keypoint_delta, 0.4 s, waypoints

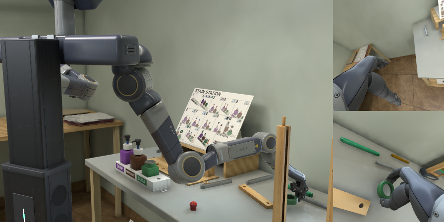R 431 517 1217, -1 100 -1, 98 1 19, 49, tips 16 13 124, 24 78 125, 6 77 125, -10 40 63, -21 40 57. L -500 235 1812, 0 100 0, -44 0 -90, 96, tips 15 12 123, 21 -106 124, 4 -106 125, -13 -107 122, -28 -104 102. Base. Camera 564, 0 17 99, 100 0 0

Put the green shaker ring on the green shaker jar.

R424483543521499475465502522t501518497i499491499m500490498r500500495l500500496 L499500500501500500501500500 B500500500
